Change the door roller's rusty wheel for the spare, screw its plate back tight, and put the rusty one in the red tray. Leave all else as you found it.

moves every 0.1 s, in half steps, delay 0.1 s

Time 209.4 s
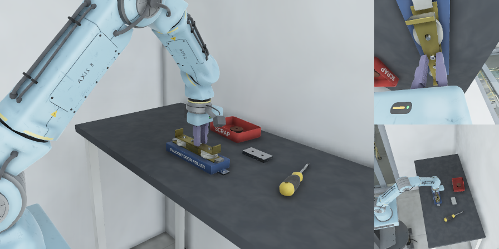C519 R508590463500600500435500424017e474494404

R508500497500392500500
R508500499500392500500
R508500501500394500500
R508500503500398500500
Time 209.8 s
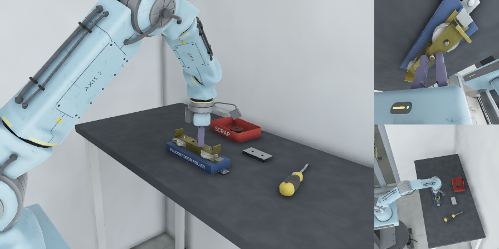C519 R510590462500600500512500401017e480497399

R505500505500416500500
R499500506500442500491
R497500505500470500500
hold
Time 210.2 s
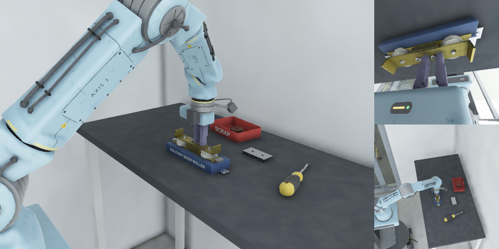C519 R510590464500600500562500422010e484500397

hold
hold
R502500498500502500497
hold
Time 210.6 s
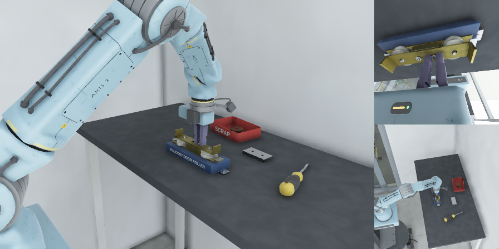C519 R510590464500600500564500423009e485500397

hold
R500500498500540500500
R499500496500582500500
R497502496498600500500
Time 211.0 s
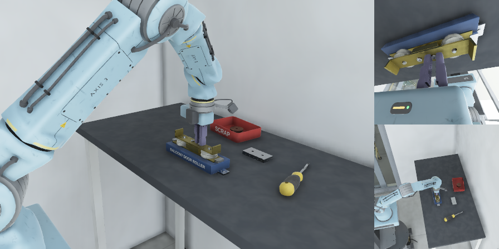C519 R510590464500600500547500412009e484500397

R498502498498604500500
R496502499500608500500
R496502501500612500500
R496502501500612500500
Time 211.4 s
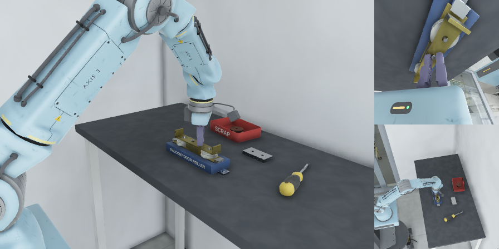C519 R509590464499600500470500405009e479497401

R498502502498610500500
R498502502498608500500
R499502504500608500500
R501502504500612500500
